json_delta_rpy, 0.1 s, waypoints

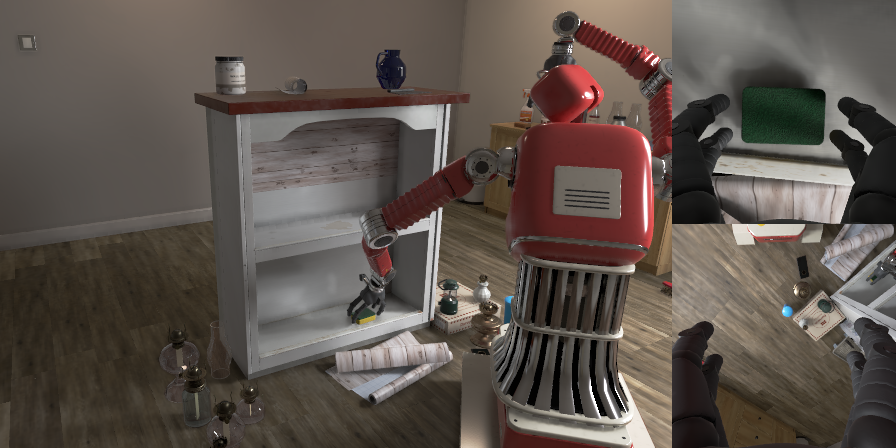R 471 28 917, 0 0 -100, 0 100 0, 126, tips 18 -74 147, 18 74 147, -18 74 147, -18 -74 147. L 454 613 106, 28 31 -91, 74 -67 0, 101, tips 18 58 147, 18 -59 147, -18 -61 146, -18 57 147. Camera -1359 294 1082, 92 22 -32, 24 -97 1

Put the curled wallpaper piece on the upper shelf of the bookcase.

{"right": {"position": {"x": -0.6, "y": -0.4, "z": 0.9}, "rotation": {"roll": 0.0, "pitch": -0.1, "yaw": 0.0}}, "left": {"position": {"x": -7.1, "y": -12.3, "z": 30.0}, "rotation": {"roll": 0.0, "pitch": -0.1, "yaw": 0.0}, "index": {"index_x": 0.0, "index_y": 0.3, "index_z": 0.1}, "middle": {"middle_x": 0.0, "middle_y": 3.0, "middle_z": 0.0}, "ring": {"ring_x": 0.0, "ring_y": 0.5, "ring_z": 0.1}}}
